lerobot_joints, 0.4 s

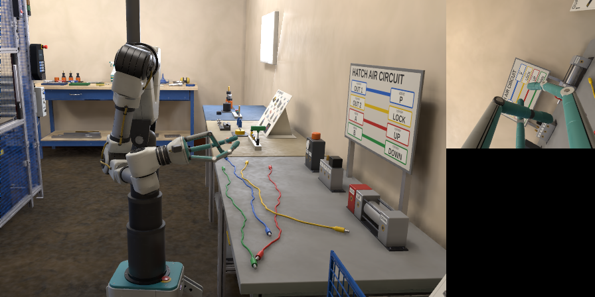R joints -17 -14 58 119 -70 64 -78, 375 -406 281, 96 13 25, 23 20 -95, 52, tips 0 53 154, 19 11 199, -19 11 199. Torso joints 422. Base. Camera 402 -1666 545, -5 97 -23, 100 5 1
{"j1.pos": -16.7, "j2.pos": -13.6, "j3.pos": 58.1, "j4.pos": 119.3, "j5.pos": -70.2, "j6.pos": 63.8, "j7.pos": -77.7, "grip.pos": 30, "thumb_x.pos": 0.0, "thumb_y.pos": 53.1, "thumb_z.pos": 153.8, "index_x.pos": 19.4, "index_y.pos": 10.9, "index_z.pos": 199.5, "middle_x.pos": -19.4, "middle_y.pos": 10.9, "middle_z.pos": 199.5, "t1.pos": 422.1, "forward.pos": 0.0, "left.pos": 0.0, "turn_left.pos": 0.0}

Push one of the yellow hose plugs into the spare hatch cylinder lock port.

{"j1.pos": -15.5, "j2.pos": -14.6, "j3.pos": 53.6, "j4.pos": 116.8, "j5.pos": -69.0, "j6.pos": 54.5, "j7.pos": -65.3, "grip.pos": 30, "thumb_x.pos": 0.0, "thumb_y.pos": 52.8, "thumb_z.pos": 154.6, "index_x.pos": 20.0, "index_y.pos": 11.4, "index_z.pos": 200.0, "middle_x.pos": -20.0, "middle_y.pos": 11.4, "middle_z.pos": 200.0, "t1.pos": 422.5, "forward.pos": 0.0, "left.pos": 0.1, "turn_left.pos": 0.0}
